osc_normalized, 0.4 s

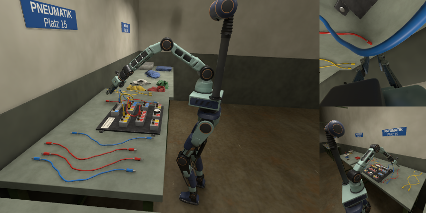R 774 209 973, 68 -1 -73, 11 99 10, 28. Base. Camera -160 1370 1445, 35 -86 -38, -92 -39 4

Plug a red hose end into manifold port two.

[0.028, -0.003, -0.178, -0.137, -0.027, 0.078, 0.59, 0.000, 0.000, 0.000]
